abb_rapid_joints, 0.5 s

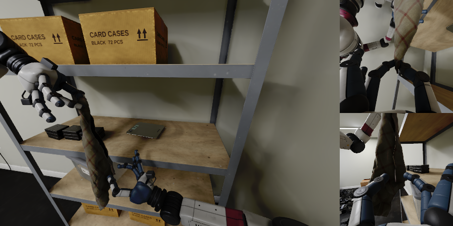R joints 66 1 83 85 -124 31 93, 415 308 998, 1 93 37, 100 -1 0, 33, tips 0 -26 145, 23 103 129, 0 24 147, -23 103 129. L joints 112 85 119 96 144 100 57, 403 371 1264, 14 -78 -61, 95 27 -14, 0, tips 0 8 145, 23 -78 145, 0 -6 148, -23 -77 145. Torso joints 184. Camera 180 28 1363, 88 28 -38, 30 -95 0
T_ROB_R: MoveAbsJ [66.0,1.2,83.0,84.6,-123.9,31.0,92.5], vmax, fine, tool0;
T_ROB_R: g_MoveTo 32.5;
T_ROB_R: Set_thumb [0.0,-25.9,144.8];
T_ROB_R: Set_index [23.0,102.9,128.9];
T_ROB_R: Set_middle [0.0,24.3,146.7];
T_ROB_R: Set_ring [-23.0,102.9,129.0];
T_ROB_L: MoveAbsJ [111.5,85.0,119.0,96.4,144.2,99.6,56.6], vmax, fine, tool0;
T_ROB_L: g_MoveTo 0.0;
T_ROB_L: Set_thumb [0.0,7.6,144.5];
T_ROB_L: Set_index [23.0,-78.0,145.1];
T_ROB_L: Set_middle [0.0,-5.7,148.1];
T_ROB_L: Set_ring [-23.0,-77.4,145.0];
Set_torso [184.0];

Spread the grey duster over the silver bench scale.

T_ROB_R: MoveAbsJ [68.8,-4.0,81.0,77.0,-124.3,34.6,96.9], vmax, fine, tool0;
T_ROB_R: g_MoveTo 32.6;
T_ROB_R: Set_thumb [0.0,-25.9,145.5];
T_ROB_R: Set_index [23.0,102.9,129.1];
T_ROB_R: Set_middle [0.0,24.2,146.8];
T_ROB_R: Set_ring [-23.0,102.9,129.1];
T_ROB_L: MoveAbsJ [111.5,85.0,119.0,96.4,144.2,99.7,56.6], vmax, fine, tool0;
T_ROB_L: g_MoveTo 0.1;
T_ROB_L: Set_thumb [0.0,-21.2,125.9];
T_ROB_L: Set_index [23.0,-77.7,145.3];
T_ROB_L: Set_middle [0.0,38.9,112.9];
T_ROB_L: Set_ring [-23.0,-78.1,145.2];
